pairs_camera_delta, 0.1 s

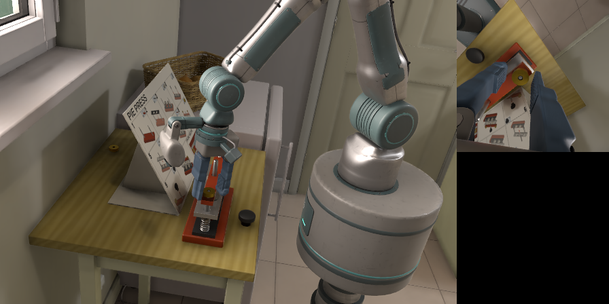R -64 91 1009, -20 88 43, -87 4 -50, 46. Base. Camera 710, 11 -87 -47

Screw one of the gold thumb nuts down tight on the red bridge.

position x=+9 y=+4 z=-7 rotation rx=+3.6 ry=-27.5 rz=-15.0 | base forward=+0 left=+0 turn_left=+0.0
